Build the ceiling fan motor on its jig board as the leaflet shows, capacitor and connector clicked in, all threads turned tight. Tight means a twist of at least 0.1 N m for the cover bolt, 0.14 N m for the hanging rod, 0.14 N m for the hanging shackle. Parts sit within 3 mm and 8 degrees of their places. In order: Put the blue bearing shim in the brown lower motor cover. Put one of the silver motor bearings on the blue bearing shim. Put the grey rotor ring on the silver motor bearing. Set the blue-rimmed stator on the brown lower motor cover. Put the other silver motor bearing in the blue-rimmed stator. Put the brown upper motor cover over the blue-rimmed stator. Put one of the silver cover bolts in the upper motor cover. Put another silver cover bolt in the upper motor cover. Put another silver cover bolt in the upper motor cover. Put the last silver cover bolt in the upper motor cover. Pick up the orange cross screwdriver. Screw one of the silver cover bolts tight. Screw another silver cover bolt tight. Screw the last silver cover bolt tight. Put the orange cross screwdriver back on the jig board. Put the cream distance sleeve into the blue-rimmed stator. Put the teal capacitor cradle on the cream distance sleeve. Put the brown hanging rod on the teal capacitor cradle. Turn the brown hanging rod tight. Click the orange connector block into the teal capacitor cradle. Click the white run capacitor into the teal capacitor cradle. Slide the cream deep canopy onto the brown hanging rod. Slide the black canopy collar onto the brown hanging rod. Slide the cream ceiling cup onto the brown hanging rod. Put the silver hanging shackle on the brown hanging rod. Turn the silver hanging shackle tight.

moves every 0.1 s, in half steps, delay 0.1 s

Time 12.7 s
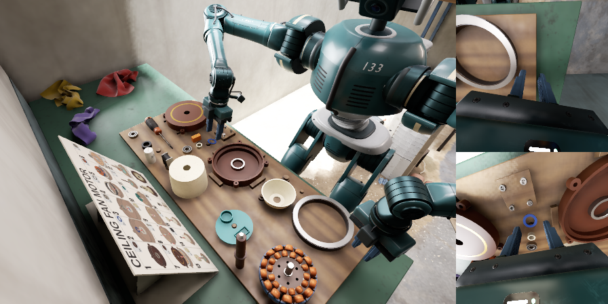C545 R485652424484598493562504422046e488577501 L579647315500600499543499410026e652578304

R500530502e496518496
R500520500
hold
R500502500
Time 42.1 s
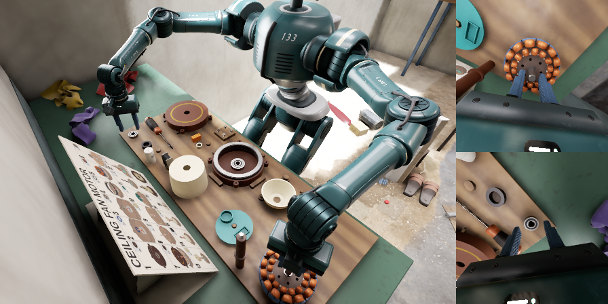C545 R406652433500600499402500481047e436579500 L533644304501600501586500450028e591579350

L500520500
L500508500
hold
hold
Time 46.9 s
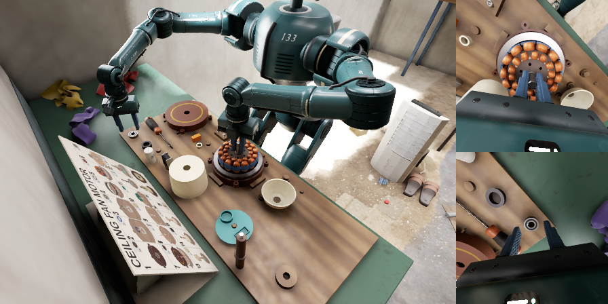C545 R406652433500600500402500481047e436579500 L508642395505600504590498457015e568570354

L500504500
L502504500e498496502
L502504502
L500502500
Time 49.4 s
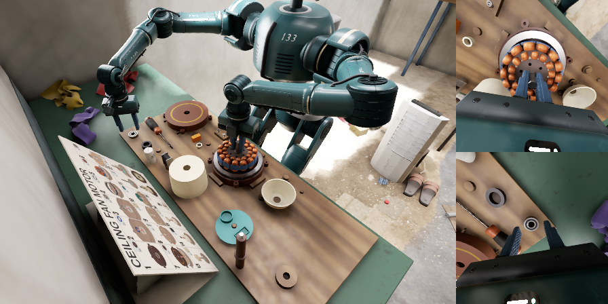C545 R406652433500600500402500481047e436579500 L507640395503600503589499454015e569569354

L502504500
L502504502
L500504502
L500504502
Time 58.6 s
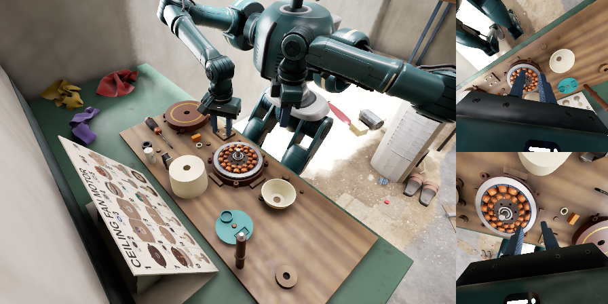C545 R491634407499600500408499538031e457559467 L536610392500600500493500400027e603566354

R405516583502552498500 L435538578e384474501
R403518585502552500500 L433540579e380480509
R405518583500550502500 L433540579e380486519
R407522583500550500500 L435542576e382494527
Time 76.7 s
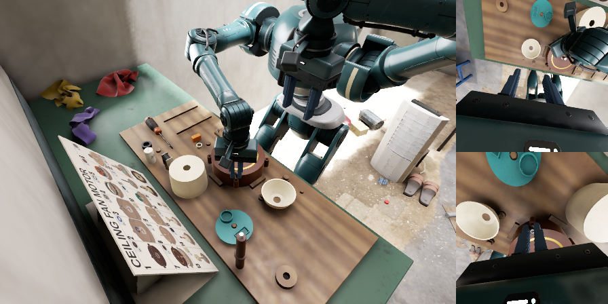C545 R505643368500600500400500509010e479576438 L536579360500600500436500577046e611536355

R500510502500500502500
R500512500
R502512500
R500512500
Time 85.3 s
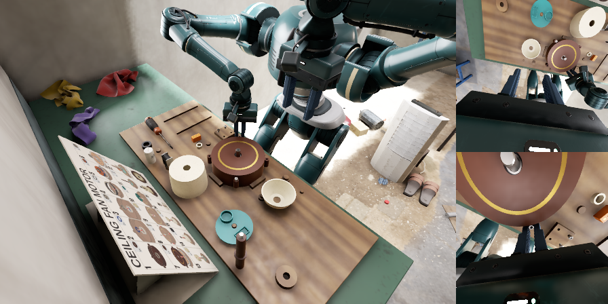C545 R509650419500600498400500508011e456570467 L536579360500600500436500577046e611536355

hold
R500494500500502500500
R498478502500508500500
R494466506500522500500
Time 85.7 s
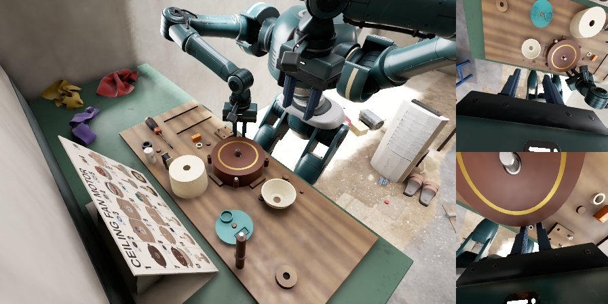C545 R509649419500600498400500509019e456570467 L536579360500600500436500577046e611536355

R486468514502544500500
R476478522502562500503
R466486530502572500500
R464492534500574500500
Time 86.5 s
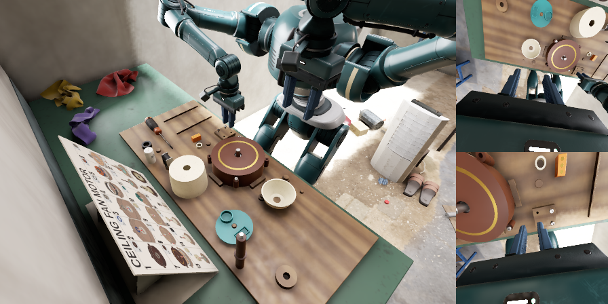C545 R498642428500600499438500579022e452564483 L536579360500600500436500577046e611536355

R468520530500570500500e490508544
R472528524500564500500
R480532516500552500500
R490530508502536500500
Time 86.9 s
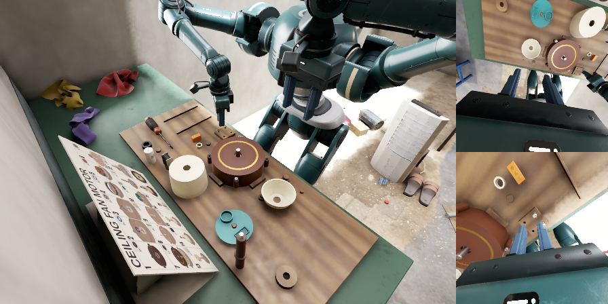C545 R491646435500600500484500599022e450566493 L536579360500600500436500577046e611536355

R498516504
R500504500500504500500
hold
hold
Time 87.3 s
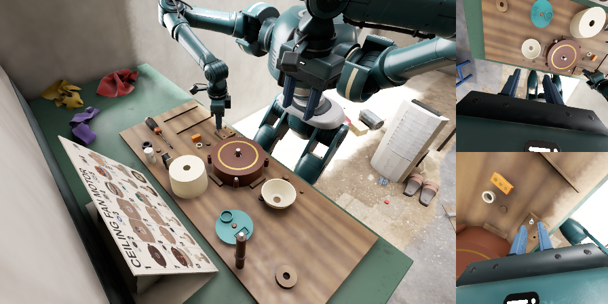C545 R490650436500600500500500600022e449568493 L536579360500600500436500577046e611536355

R502518500
R502534500498498502500
R502532500
R500520500
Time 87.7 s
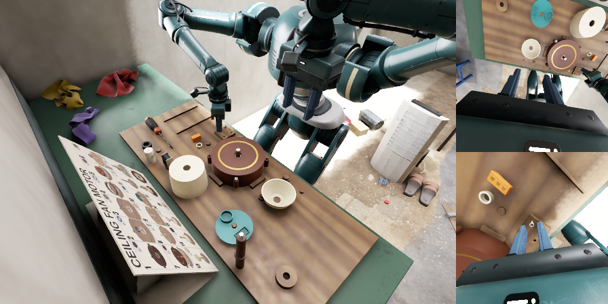C545 R490655436499600499499501600022e449570492 L536579360500600500436500577046e611536355

R500510500
hold
hold
R500500500500500500486
hold
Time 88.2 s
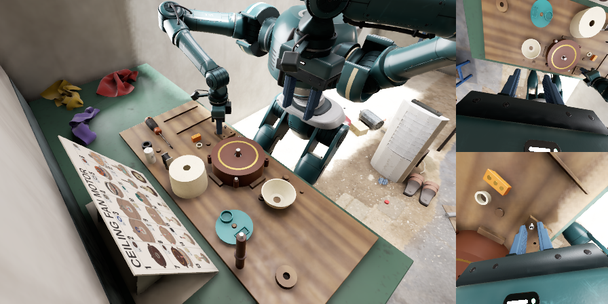C545 R490656436499600499499501600022e449572491 L536579360500600500436500577046e611536355

hold
hold
hold
hold
R502476500
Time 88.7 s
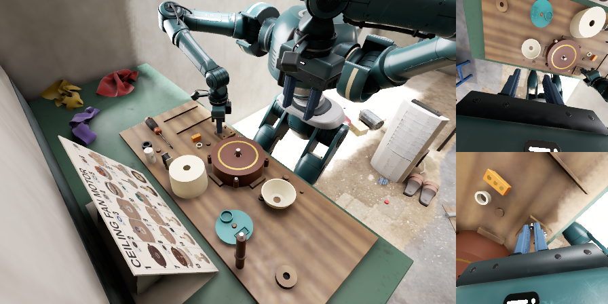C545 R490656436499600499499501600010e449572491 L536579360500600500436500577046e611536355

R504452498
R514430484500502500500e510458494
R530424470e516450472
R546432450502504500500
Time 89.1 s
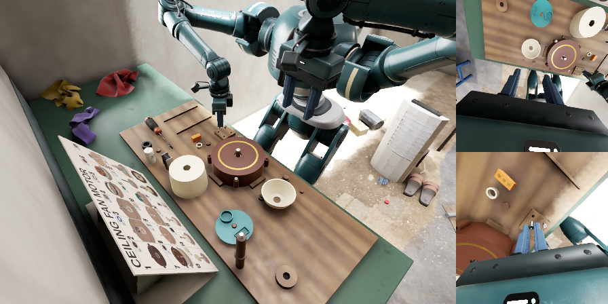C545 R492646434499600499500501600010e450567492 L536579360500600500436500577046e611536355

R560450438
R565466428500504498500
R569480425500504498500
R571492425
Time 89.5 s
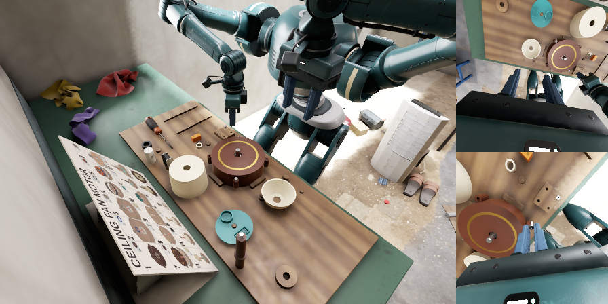C545 R504636420500600500503500600010e455560476 L536579360500600500436500577046e611536355

R571498423500504500500
R571502423
R571506425498504500500
R569514425498504498500
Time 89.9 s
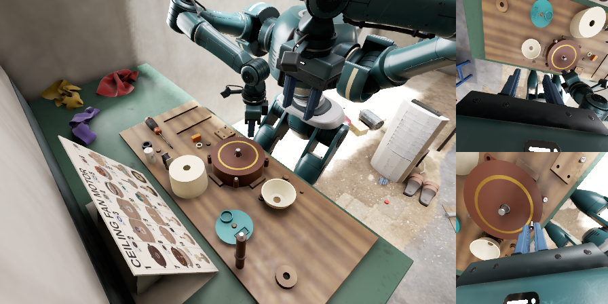C545 R520636405500600500505500600010e466560457 L536579360500600500436500577046e611536355

R565520430500504498500
R548528450
R526532472498502500500
R508524488
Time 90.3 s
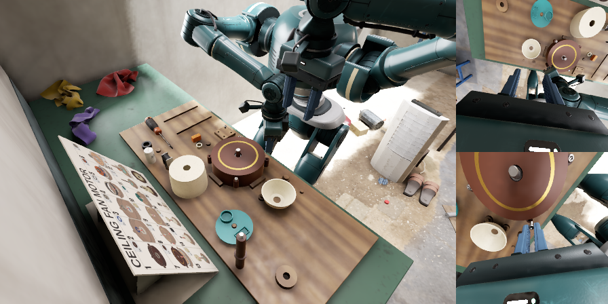C545 R532640392500600501507499600010e478564442 L537579360500600500436500577046e611536355

hold
hold
hold
R498502500
R498508500498500502500
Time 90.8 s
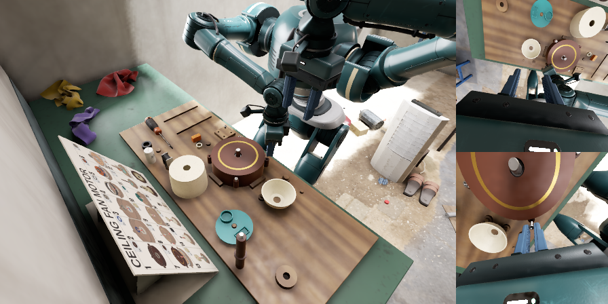C545 R532642391500600500508500600010e479566440 L536579360500600500436500577046e611536355

R498512500496500504500
R498512500
R498510500
R500512502
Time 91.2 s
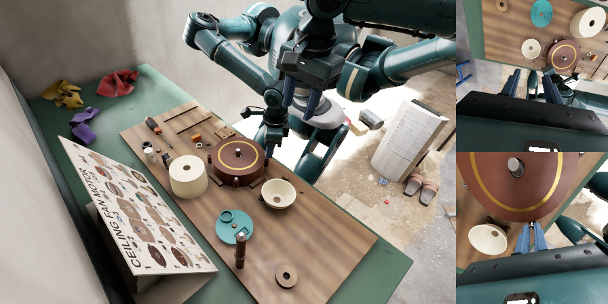C545 R532645391498600498508502600010e479566440 L537579360500600500436500577046e611536355

R500512500
R500512500
R500512500
R500512500
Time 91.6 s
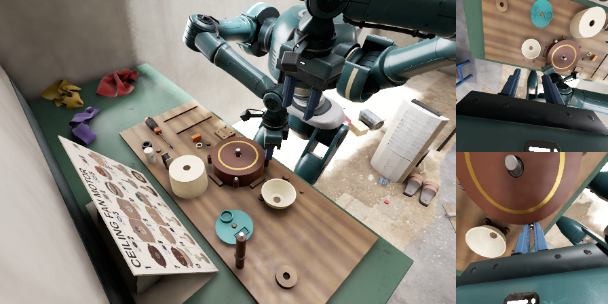C545 R532647391498600498508502600010e479567440 L536579360500600500436500577046e611536355

R500512500
R500512500
hold
R500500500
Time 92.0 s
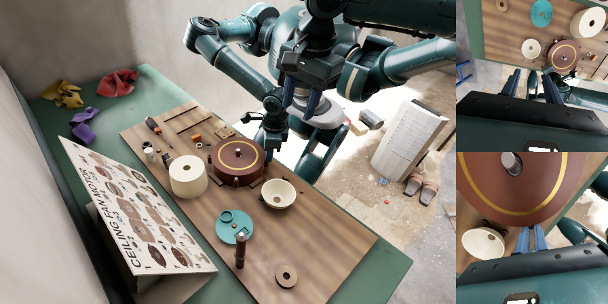C545 R532649391498600498508502600010e479568439 L537579360500600500436500577046e611536355

hold
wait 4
R500500500500500500509
hold
hold
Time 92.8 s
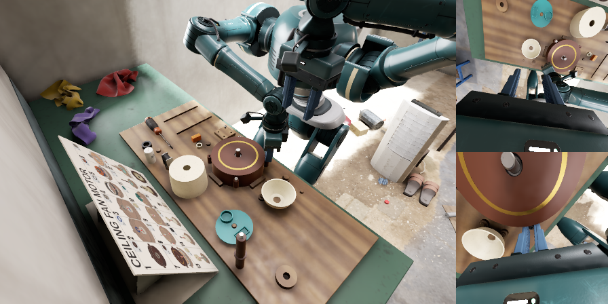C545 R532649391498600498508502600015e479568439 L536579360500600500436500577046e611536355

hold
hold
R496482502
R494458508
R476450532500498500503
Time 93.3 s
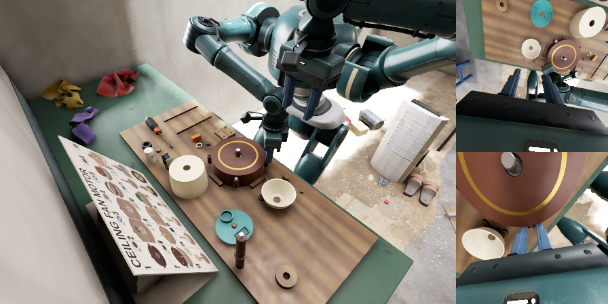C545 R531648392498600498508502600019e479568440 L536579360500600500436500577046e611536355

R454458562502496500500
R439472582
R435486588502496500500
R433498591502496500500
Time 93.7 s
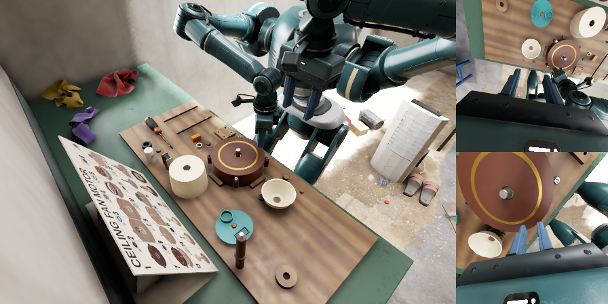C545 R523639402499600498506502600022e470561450 L536579360500600500436500577046e611536355

R433506591502496500500
R435514590
R435520592502496498500
R435526588
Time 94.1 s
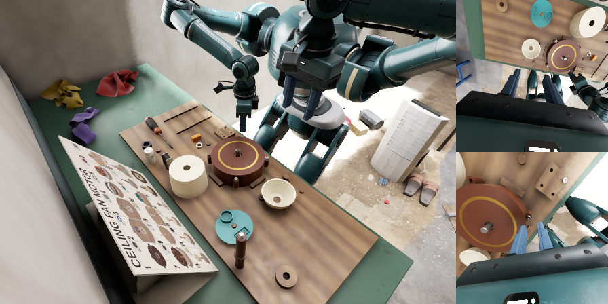C545 R510640421499600499504501600022e457561470 L536579360500600500436500577046e611536355

R437532586502496500500e469518606
R449540568e481518580
R466542546502498500500
R482532524502498500500
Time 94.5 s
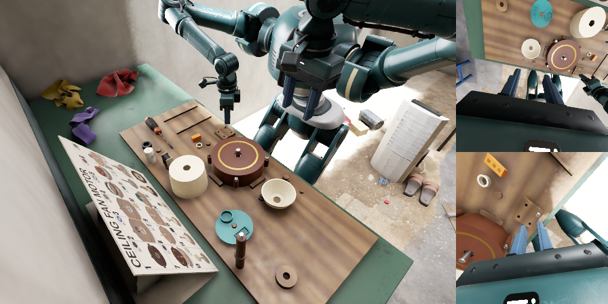C545 R497646439500600499501501600022e450565492 L536579360500600500436500577046e611536355

hold
hold
hold
hold
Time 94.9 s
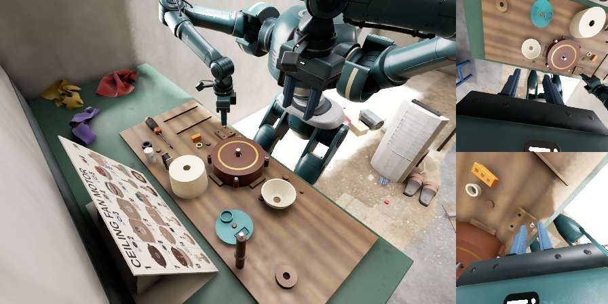C545 R495651442500600500500500600022e449567495 L536579360500600500436500577046e611536355

R500516498500500502500
R500532498
R500532500
R500522500
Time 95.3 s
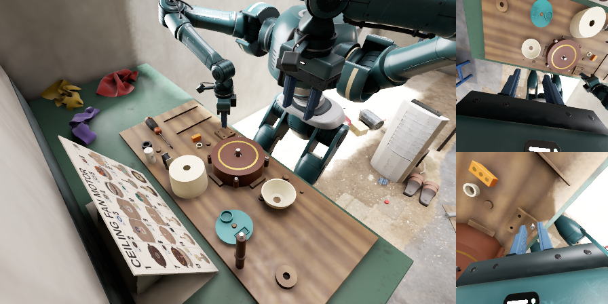C545 R495654441499600500500500600022e449569493 L537579360500600500436500577046e611536355

R500510500
hold
hold
R500500500500500500486
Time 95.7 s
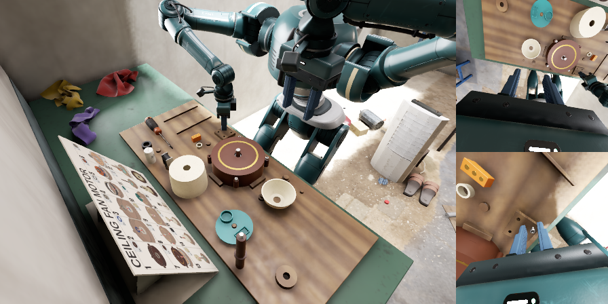C545 R495657441499600500500500600022e449571492 L536579360500600500436500577046e611536355

hold
hold
hold
hold
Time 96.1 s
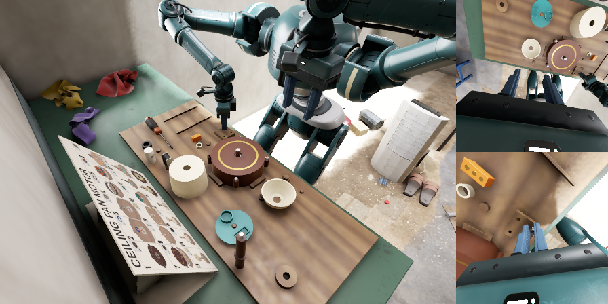C545 R495657441499600500500500600010e449571492 L536579360500600500436500577046e611536355

hold
R500472498
R498444490
R490430462500502500500
R479432430500504500500
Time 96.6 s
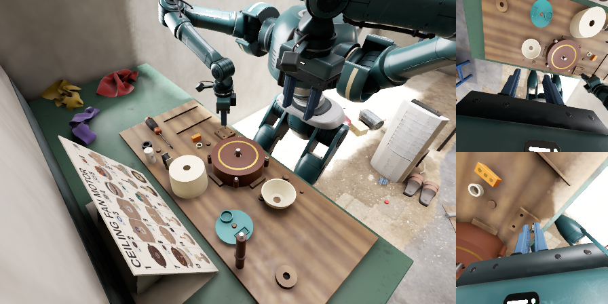C545 R494649440499600500500500600010e449568493 L536579360500600500436500577046e611536355

R473440406500506500500e516468452
R471454398e518478440
R471468394500504500500e519490430
R469478390500506498500e519502426
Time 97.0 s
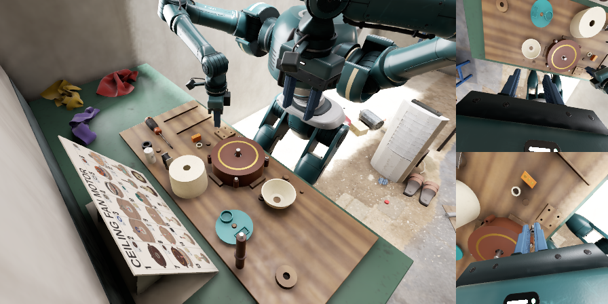C545 R489638421499600500503500600010e452562485 L537579360500600500436500577046e611536355

R469494390500506498500e521514424
R469508396500506500500e523520426
R479530428e518526444
R490544462498502500500e508528468
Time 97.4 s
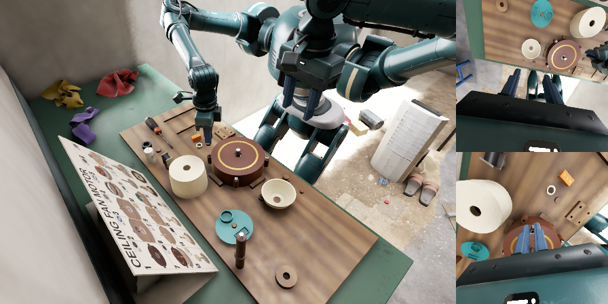C545 R483637399500600501508499600010e457564469 L536579360500600500436500577046e611536355

R496534486
hold
R500502500
hold
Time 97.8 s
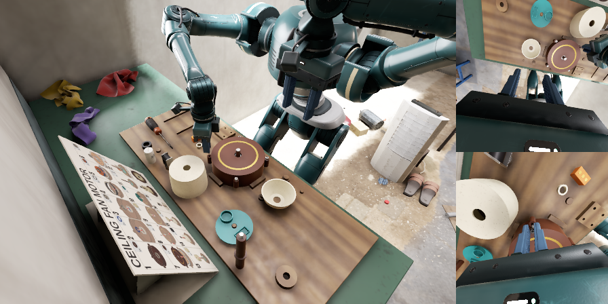C545 R482643396500600501508499600010e458568464 L536579360500600500436500577046e611536355

hold
hold
R500502500498500502500
R500506500
R500510500498502504500
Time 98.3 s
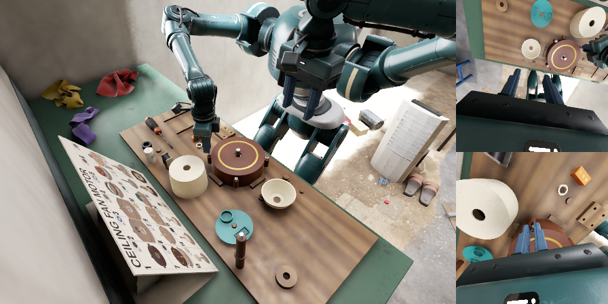C545 R482643396500600500508500600010e458568464 L536579360500600500436500577046e611536355

R500512498
R502512498
R500512500
R500512500
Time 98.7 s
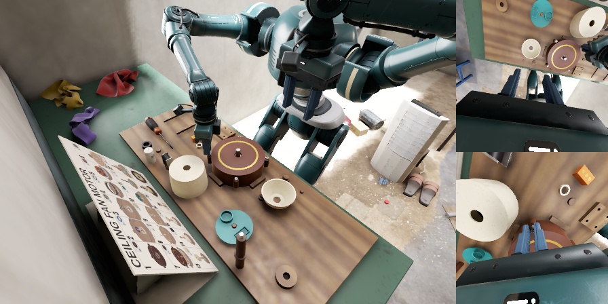C545 R482645396498600499509501600010e458568464 L536579360500600500436500577046e611536355

R500512500
R500512500
R498512500
R500512500
